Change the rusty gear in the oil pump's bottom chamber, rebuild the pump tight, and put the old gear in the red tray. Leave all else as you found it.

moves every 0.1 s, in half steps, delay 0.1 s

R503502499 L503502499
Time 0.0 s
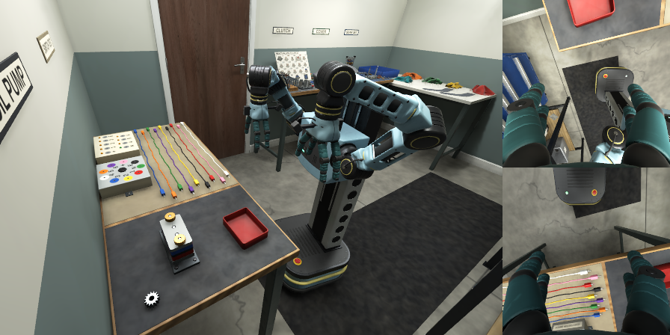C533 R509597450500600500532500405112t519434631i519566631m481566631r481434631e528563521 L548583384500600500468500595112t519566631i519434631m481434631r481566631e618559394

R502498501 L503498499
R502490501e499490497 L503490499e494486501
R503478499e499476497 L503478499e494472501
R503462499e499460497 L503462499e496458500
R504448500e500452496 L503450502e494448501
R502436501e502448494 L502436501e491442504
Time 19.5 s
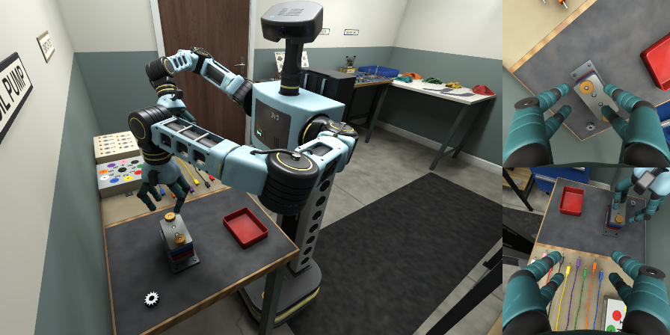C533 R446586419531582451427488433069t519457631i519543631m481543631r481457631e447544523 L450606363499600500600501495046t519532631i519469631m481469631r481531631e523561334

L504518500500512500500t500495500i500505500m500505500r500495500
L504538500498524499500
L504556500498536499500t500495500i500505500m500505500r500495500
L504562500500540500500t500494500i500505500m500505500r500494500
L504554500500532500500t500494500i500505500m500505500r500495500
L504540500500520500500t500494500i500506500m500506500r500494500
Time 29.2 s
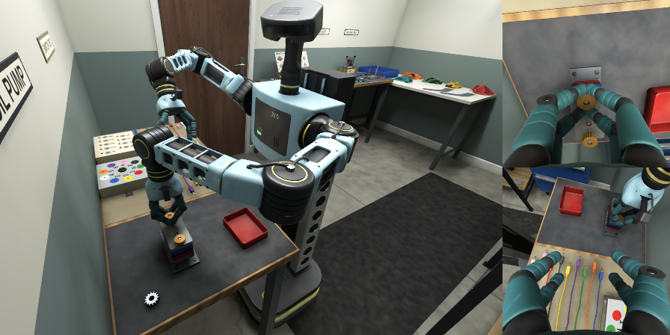C533 R446586419531582451427488433069t519457631i519543631m481543631r481457631e447543523 L450618363501600500569500572000t519505630i519495630m481494631r481505630e523566333

L504500500500338500500m500522487
L504500500499338502500
L504500500499338502500e486496510
L504500500499338502500
L504498500499338502500
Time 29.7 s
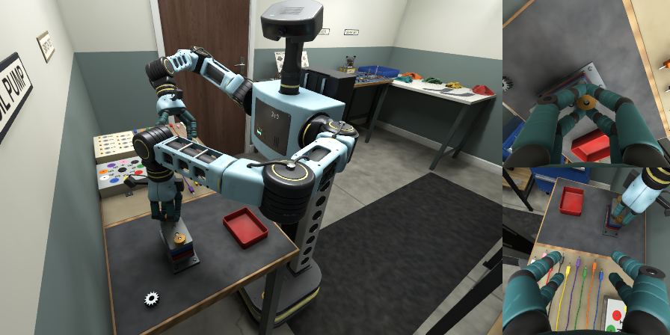C533 R446586419531582451427488433069t519457631i519543631m481543631r481457631e447543523 L451618363500600500466500594000t519505630i519495631m481494631r481505630e523565333

L504498500500338500500
L503500499500338500500
L503500499500338500500
L504500500500338500500
L504500500500338500500
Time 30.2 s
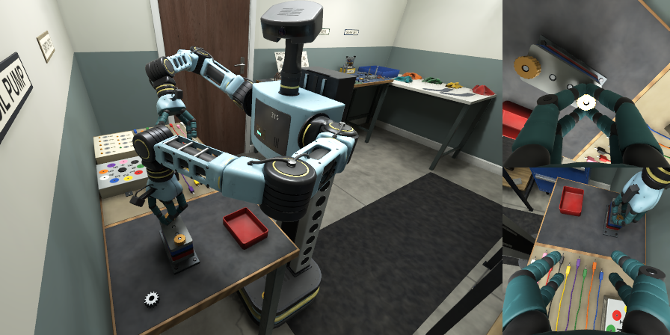C533 R446586419531582451427488433069t519457631i519543631m481543631r481457631e447543523 L451617363500600500402500522000t519505630i519495631m481494631r481505630e523564333

L503500499500338500500
L503500499498338499500e485494512
L504500500498336499500
L504500500498336499500
L504500500499338502500
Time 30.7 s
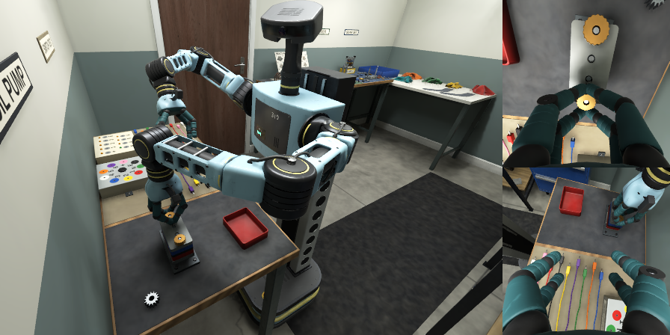C533 R446586419531582451427488433069t519457631i519543631m481543631r481457631e447543523 L450617363501600500437500422000t519505630i519495631m481494631r481505630e523562333

L506500499499338502500
L506500499500338500500
L504500500500338500500
L504500500500346500500
L504500500500386500500
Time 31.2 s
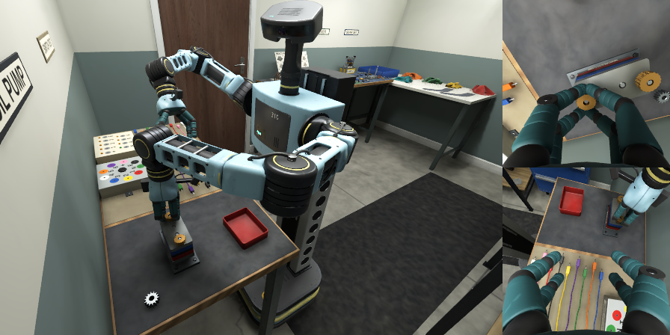C533 R446586419531582451427488433069t519457631i519543631m481543631r481457631e447543523 L450617363500600500551500414000t519505630i519495631m481494631r481505630e523562333

hold
hold
Lt500490495i500516491m500516491r500485492
hold
hold
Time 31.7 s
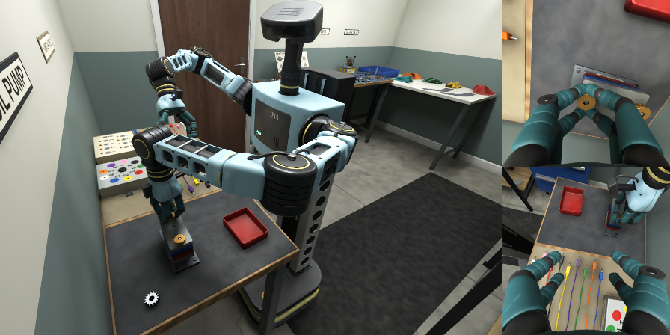C533 R446586419531582451427488433069t519457631i519543631m481543631r481457631e447543523 L450617363500600500573500432000t519505630i519494631m481494631r481505630e523561333

L504500500500504500500m500516491
L504500500500518500500t499494497i500511494m500510494r500491495
L504500500500560500500t499503499i500500498m500500498r500501499
L504500500500604500500t499508500i500492500m500492500r500508500
L504500500500636500500t500509501i500491501m500492501r500509501
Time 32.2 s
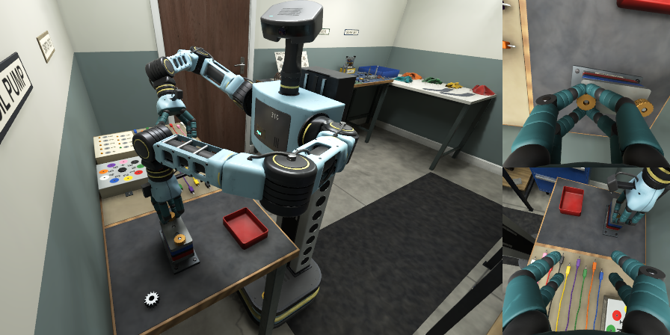C533 R446586419531582451427488433069t519457631i519543631m481543631r481457631e447543523 L450617363501600500545500411004t519510630i519490631m481491630r481509630e523562333

L504500500500652500500t500508501i500492500m500492501r500509501
L504500500502658501500t500504501i500495500e487506509
L504500500502662501500t500501500i500499500m500498500r500502500
L504500500500662500500
L504500500500662500500t500499500r500499500
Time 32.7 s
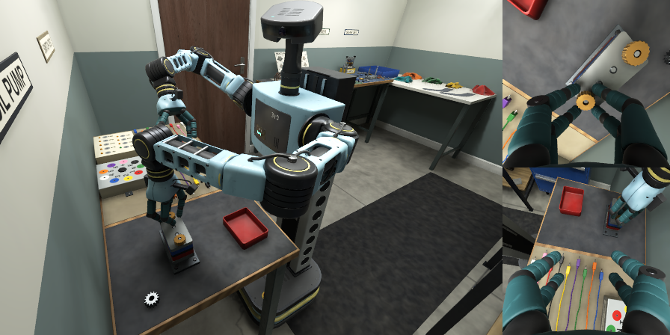C533 R446586419531582451427488433069t519457631i519543631m481543631r481457631e447544523 L451617363500600500452500413014t519515631i519485631m481485631r481516631e523562333

L503502502500662500500
L503502502500662500500
L503502502500662500500
L504502500500662500500
L504500500500662500500
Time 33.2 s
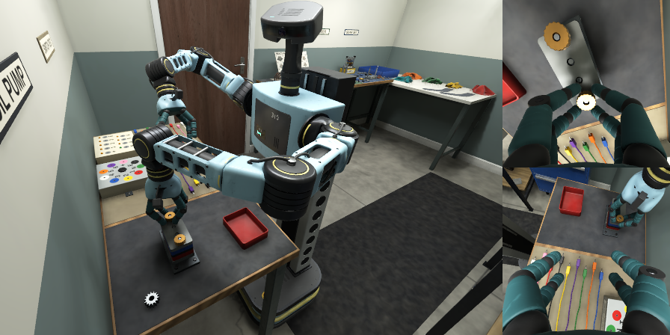C533 R446586419531582451427488433069t519457631i519543631m481543631r481457631e447544523 L451617363501600500400501505013t519515631i519485631m481485631r481515631e523564333

L504500500502662501500
L504500500502662501500
L504502500502662501500
L504502500500662500500e484504511
L503502502500662500500
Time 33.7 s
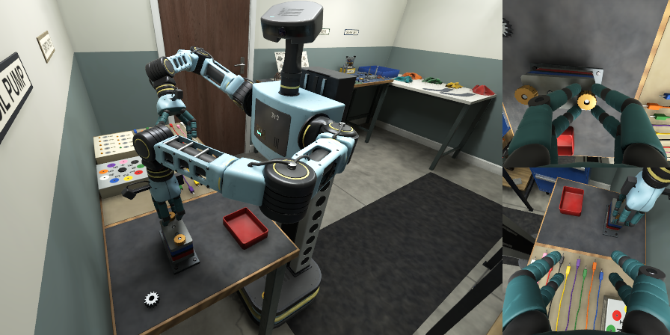C533 R446586419531582451427488433069t519457631i519543631m481543631r481457631e447544523 L451617363500600500460500592013t519515631i519485631m481485631r481515631e523565333

L503500502500662500500
L503500502500662500500
L504500500500662500500
L503502499500662500500
L503502499501660498500
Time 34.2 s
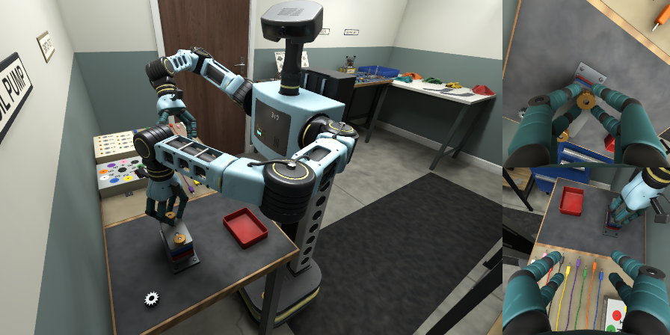C533 R446586419531582451427488433069t519457631i519543631m481543631r481457631e447543523 L451617363500600499565500576013t519515631i519485631m481485631r481515631e523565333

L504502500501660498500
L504500500501662498500
L504500500502654501500
L503500502502612501500
L503502502500564500500
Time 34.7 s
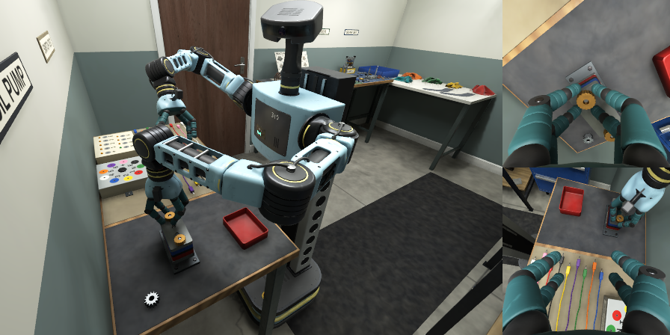C533 R446586419531582451427488433069t519457631i519543631m481543631r481457631e447543523 L451617363500600500598500483013t519515631i519485631m481485631r481515631e523566333

hold
hold
hold
L504500500
Lt500495500i500505500m500504500r500495500
hold
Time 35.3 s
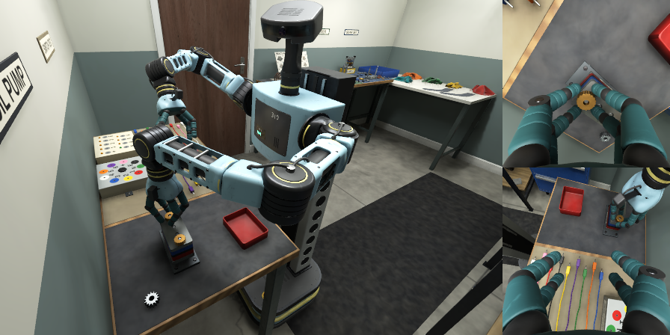C533 R446586419531582451427488433069t519457631i519543631m481543631r481457631e447543523 L451617363500600500596499471009t519512631i519487631m481486631r481513631e523566333

Lt500495500i500505500r500495500
Lt500495500i500505500m500504500r500495500
L504500500500498500500t500495500i500505500m500504500r500495500
L504500500500496500500t499500500i500501500m500504500r500495500
L503502499500484500500t500499499i500502499m500500501r500499499
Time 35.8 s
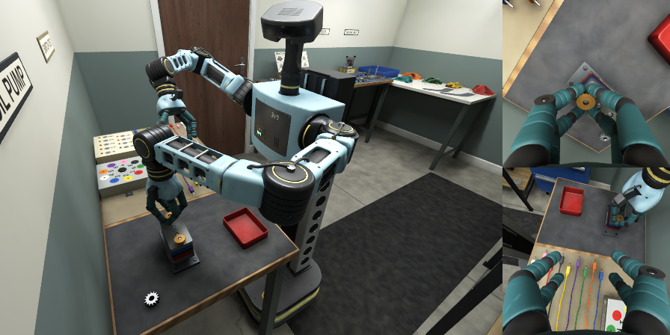C533 R446586419531582451427488433069t519457631i519543631m481543631r481457631e447543523 L451617363501600500596499472001t519508631i519491632m481490631r481508632e523566333

L503502499500444500500t500494497i500510495m500508496r500491495
L503502499500398500500t500487494i500518491m500516492r500484491e486500510
L504500500499364502500t500486493i500521489m500520489r500480489
L504498500499348502500t500486493i500521488m500519489r500480489
L504498500499342502500i500521488m500520489r500480489
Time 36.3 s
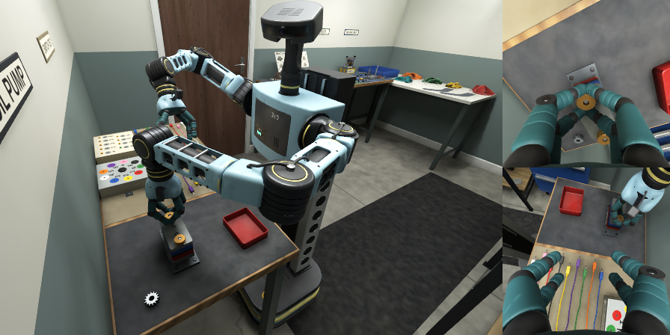C533 R446586419531582451427488433069t519457631i519543631m481543631r481457631e447543523 L451617363501600500594500535000t519505630i519494630m481494630r481505630e523566333

L504498500499338502500
L504498500499338502500
L504500500500338500500r500480488e486496510
L504500500500338500500
L504498500500338500500
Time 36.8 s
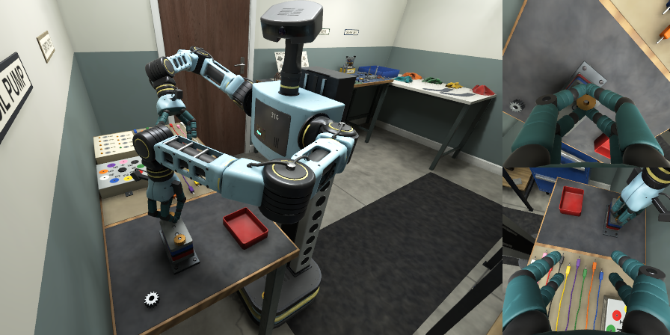C533 R446586419531582451427488433069t519457631i519543631m481543631r481457631e447543523 L451617363501600500499500600000t519505630i519495630m481494630r481505630e523565333

L504498500499338502500
L504498500499338502500
L504500500499338502500
L504500500500338500500
L504498500500338500500
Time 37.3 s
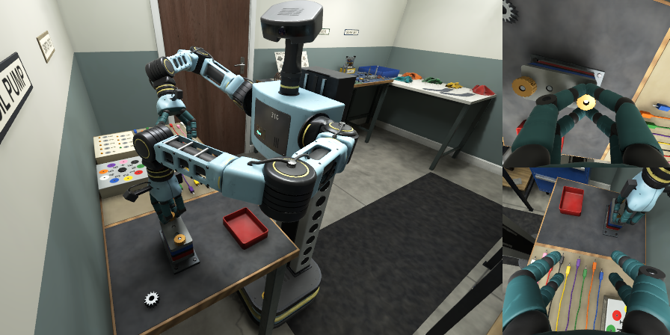C533 R446586419531582451427488433069t519457631i519543631m481543631r481457631e447543523 L450617363500600500415500553000t519505630i519495630m481494630r481505630e523564333

L504498500500338500500
L504498500498338499500
L504500500500338500500e486496510
L504500500500338500500
L504498500500338500500
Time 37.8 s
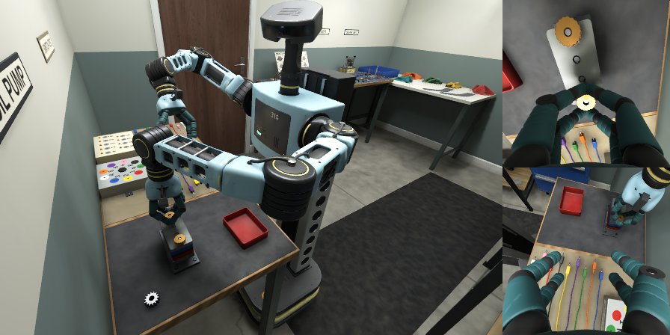C533 R446586419531582451427488433069t519457631i519543631m481543631r481457631e447543523 L450617363500600500421500439000t519505630i519495630m481494630r481505630e523563333

L504498500500338500500
L504500500500336500500
L504500500500336500500
L504498500500338500500
L504498500500338500500
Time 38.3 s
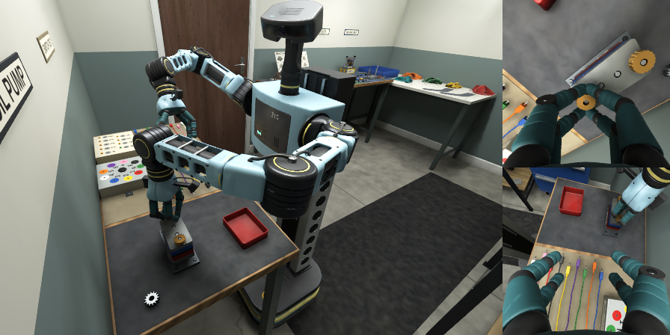C533 R446586419531582451427488433069t519457631i519543631m481543631r481457631e447543523 L450617363500600500510500400000t519505630i519494630m481494630r481505630e523562333

L504498500500346500500
L504500500500388500500
L504500500500434500500
hold
Lt499491496i500515493m500513493r500487493
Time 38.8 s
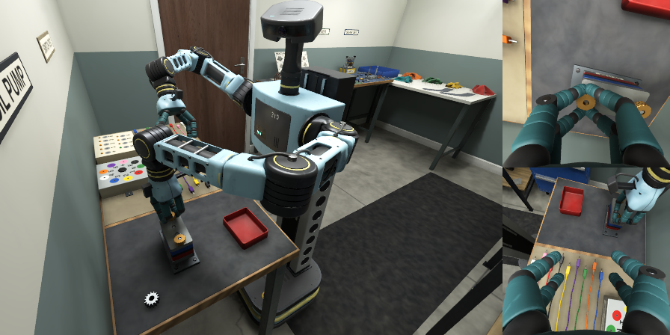C533 R446586419531582451427488433069t519457631i519543631m481543631r481457631e447543523 L451617363500600500573500431000t519505630i519494630m481494630r481505630e523562333

L504500500500498500500
Le486500510
Li500515492r500486493
hold
hold
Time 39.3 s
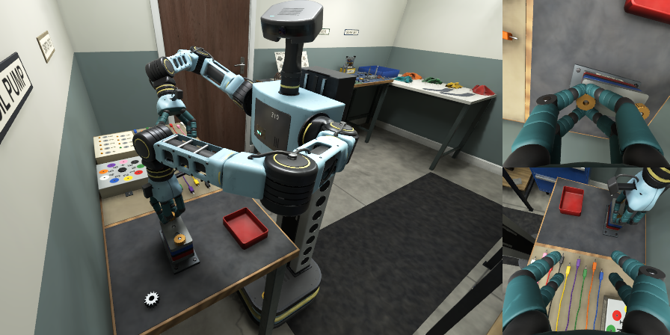C533 R446586419531582451427488433069t519457631i519543631m481543631r481457631e447543523 L451617363500600500573500432000t519505630i519494630m481493630r481505630e523561333

L504500500500506500500
L504500500500518500500t500495497i500509494m500509495r500492495
L504500500500560500500t500503499i500499498m500499499r500502499
L504500500500604500500t500509501i500492500m500493501r500509501
L504500500500638500500i500492501m500492501r500509501
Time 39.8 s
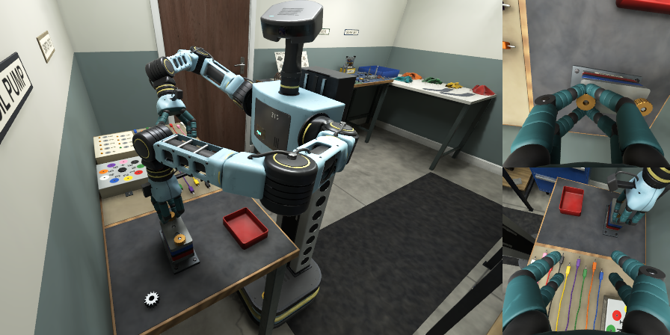C533 R446586419531582451427488433069t519457631i519543631m481543631r481457631e447543523 L451617363500600500545500411004t519510630i519490630m481491630r481509630e523561333

L503500502500652500500t499508502i500492502m500492502r500509502
L503500502500658500500t500503501r500505501
L503500502500660500500t500501500i500499500m500498500r500502500
L504500500500662500500
L504502500500662500500m500501500r500499500
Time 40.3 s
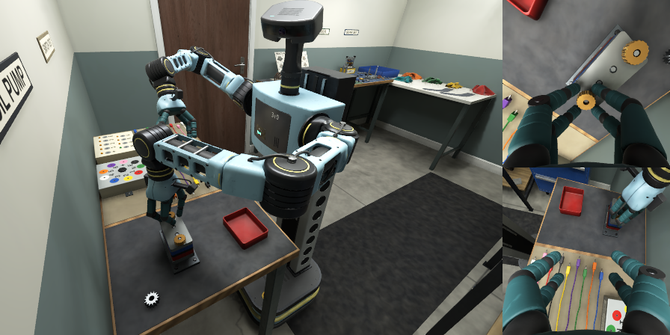C533 R446586419531582451427488433069t519457631i519543631m481543631r481457631e447543523 L451617363500600500451500413014t519515631i519485631m481485631r481515631e523563333

L504502500500662500500
L504502500500662500500
L504502500500662500500
L504500500500662500500e484504511
L503500502500662500500
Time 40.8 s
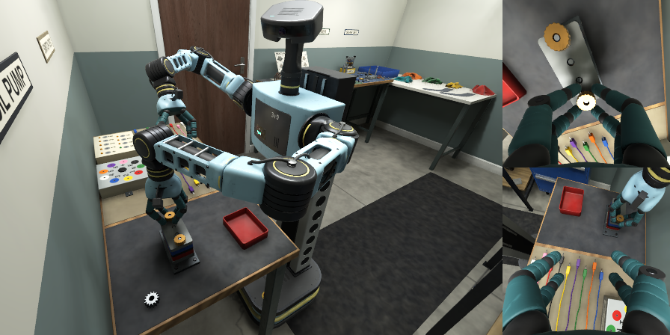C533 R446586419531582451427488433069t519457631i519543631m481543631r481457631e447543523 L451617363500600500400500505013t519515631i519485631m481486631r481515631e523564333

L503500502500662500500
L503502502501662498500
L504502500501662498500
L504502500503662499500
L504500500502662501500
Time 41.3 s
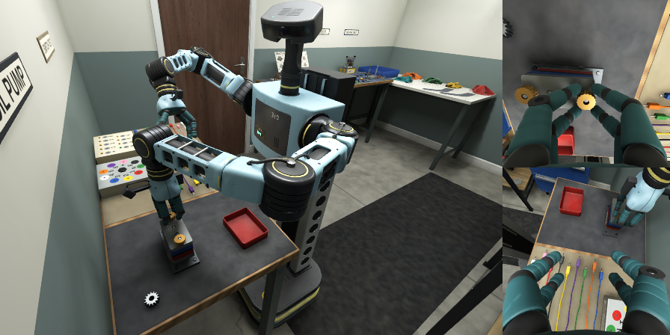C533 R446586419531582451427488433069t519457631i519543631m481543631r481457631e447543523 L451617363501600500471500596013t519515631i519485631m481486631r481515631e523565333

L504500500502662501500
L504500500502662501500
L504502500500662500500
L503502499500662500500
L503502499500662500500e486502510
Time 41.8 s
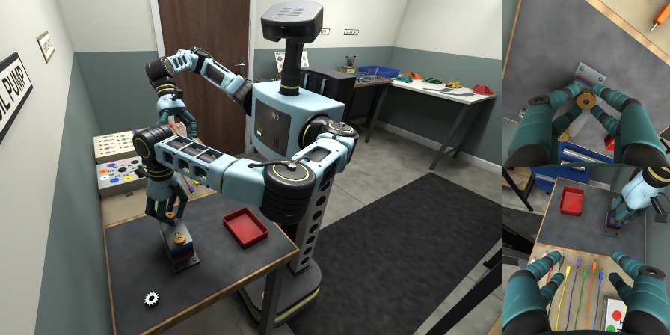C533 R446586419531582451427488433069t519457631i519543631m481543631r481457631e447543523 L451617363500600500565500576013t519515631i519485631m481486631r481515631e523566333

L503500502500662500500
L503500502500660500500
L504500500500652500500
L504502500500612500500
L504502500500566500500
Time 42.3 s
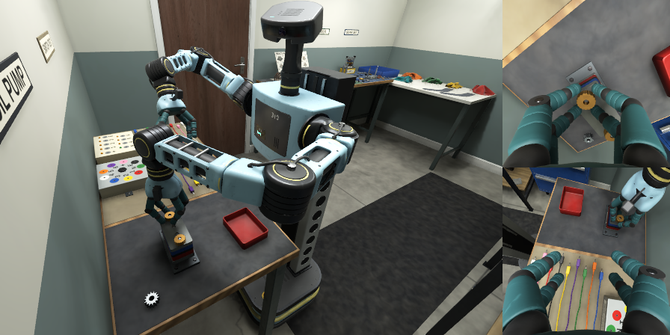C533 R446586419531582451427488433069t519457631i519543631m481543631r481457631e447544523 L451617363500600500598500482013t519515631i519485631m481486631r481515631e523566333

hold
hold
hold
hold
Lt500495500i500504500m500505500r500495500
L504500500500498500500
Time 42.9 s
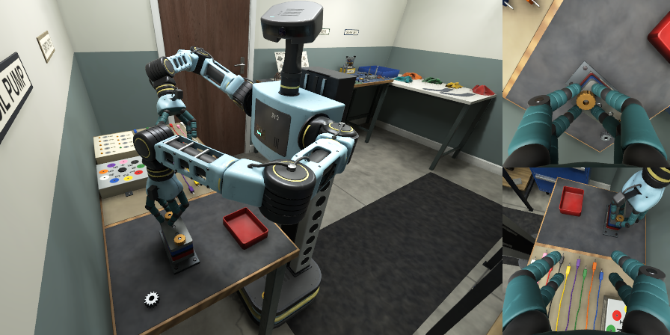C533 R446586419531582451427488433069t519457631i519543631m481543631r481457631e447544523 L451617363500600500595500470010t519513631i519487631m481487631r481513631e523566333

Lt500495500i500504500m500505500r500495500
L504500500500496500500t500495500i500504500m500505500r500494500
L503502502500494500500t500495500i500505500m500505500r500495500
L503502502500484500500t500495500i500502500m500501500r500495500
L504502500500444500500t500495497i500508496m500508496r500492496
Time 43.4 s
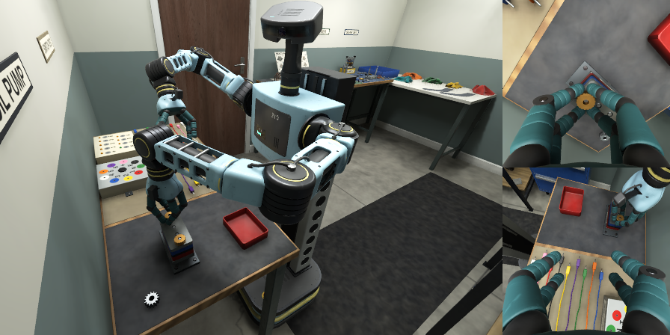C533 R446586419531582451427488433069t519457631i519543631m481543631r481457631e447544523 L451617363500600500596500474001t519507632i519490631m481492632r481508632e523566333

L504502500500400500500t500490494i500516492m500517491r500484491
L503500499500364500500t500487491i500522487m500524486r500478486
L503500499500348500500t499485493i500523488m500524487r500477487
L504498500499340502500m500524487r500478487
L504498500499338502500
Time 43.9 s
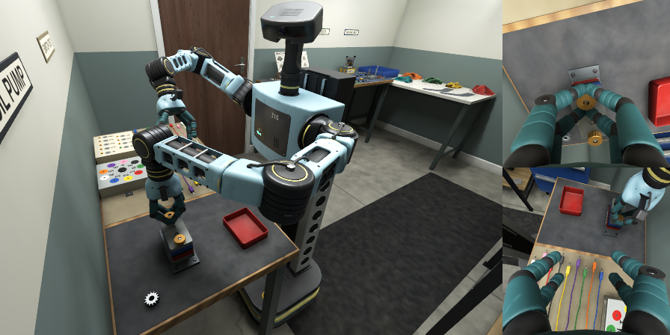C533 R446586419531582451427488433069t519457631i519543631m481543631r481457631e447544523 L451617363501600500577500563000t519504630i519494630m481494631r481505630e523566333

L504500500499338502500i500521488e490496508
L504500500499338502500
L504500500500338500500
L504500500500338500500
L504500500500338500500
